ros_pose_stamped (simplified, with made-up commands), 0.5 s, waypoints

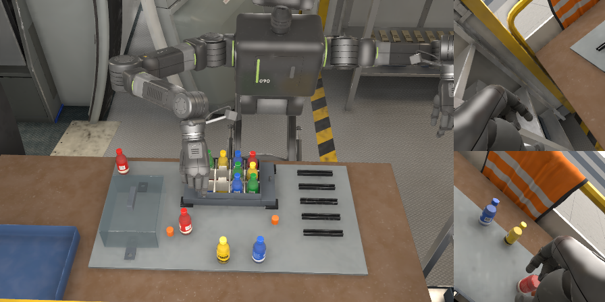R 580 -219 145, 5 1 -100, 99 13 5, 19, tips 14 23 124, 15 71 126, 7 43 73, -10 40 66, -22 39 60. L 402 432 211, 6 0 -100, -100 1 -6, 20, tips 15 -22 124, 15 -72 126, 7 -43 74, -10 -40 66, -21 -39 59. Base. Camera 1336 -132 1087, -69 -2 -73, -3 100 0
right_pose: {position: {x: 0.5803, y: -0.2188, z: 0.1450}, orientation: {x: 0.658, y: 0.752, z: 0.022, w: 0.014}}
right_gripper: {position: 0.0193}
right_thumb: {thumb_x: 0.0145, thumb_y: 0.0227, thumb_z: 0.1244}
right_index: {index_x: 0.0149, index_y: 0.0707, index_z: 0.1256}
right_middle: {middle_x: 0.0066, middle_y: 0.0433, middle_z: 0.0734}
right_ring: {ring_x: -0.0095, ring_y: 0.0400, ring_z: 0.0658}
right_little: {little_x: -0.0217, little_y: 0.0389, little_z: 0.0595}
left_pose: {position: {x: 0.4018, y: 0.4315, z: 0.2113}, orientation: {x: -0.705, y: 0.709, z: -0.022, w: 0.021}}
left_gripper: {position: 0.0204}
left_thumb: {thumb_x: 0.0154, thumb_y: -0.0222, thumb_z: 0.1241}
left_index: {index_x: 0.0154, index_y: -0.0719, index_z: 0.1257}
left_middle: {middle_x: 0.0066, middle_y: -0.0433, middle_z: 0.0737}
left_ring: {ring_x: -0.0098, ring_y: -0.0404, ring_z: 0.0659}
left_little: {little_x: -0.0210, little_y: -0.0394, little_z: 0.0594}
base: {forward: 0.0000, left: 0.0000, turn_left: 0.000}

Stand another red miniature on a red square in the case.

right_pose: {position: {x: 0.6353, y: -0.2676, z: 0.1322}, orientation: {x: 0.706, y: 0.707, z: 0.023, w: 0.019}}
right_gripper: {position: 0.0180}
right_thumb: {thumb_x: 0.0147, thumb_y: 0.0226, thumb_z: 0.1244}
right_index: {index_x: 0.0148, index_y: 0.0704, index_z: 0.1255}
right_middle: {middle_x: 0.0066, middle_y: 0.0433, middle_z: 0.0736}
right_ring: {ring_x: -0.0095, ring_y: 0.0400, ring_z: 0.0659}
right_little: {little_x: -0.0215, little_y: 0.0390, little_z: 0.0597}
left_pose: {position: {x: 0.4022, y: 0.4313, z: 0.2112}, orientation: {x: -0.704, y: 0.709, z: -0.024, w: 0.020}}
left_gripper: {position: 0.0203}
left_thumb: {thumb_x: 0.0154, thumb_y: -0.0223, thumb_z: 0.1241}
left_index: {index_x: 0.0159, index_y: -0.0718, index_z: 0.1249}
left_middle: {middle_x: 0.0065, middle_y: -0.0435, middle_z: 0.0735}
left_ring: {ring_x: -0.0098, ring_y: -0.0404, ring_z: 0.0654}
left_little: {little_x: -0.0217, little_y: -0.0394, little_z: 0.0589}
base: {forward: 0.0004, left: 0.0001, turn_left: 0.000}
